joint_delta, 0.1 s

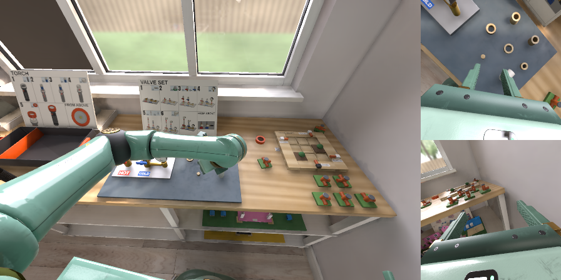R joints -47 62 -20 91 -76 -83 12, 237 -531 30, 98 -20 -7, -20 -98 -3, 110. L joints 74 15 -88 101 97 -136 -4, 468 78 119, 33 32 -89, 68 -74 -1, 47. Torso joints 335. Camera 146 14 593, 69 12 -71, 18 -98 0

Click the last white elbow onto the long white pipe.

L429501532517298630184500
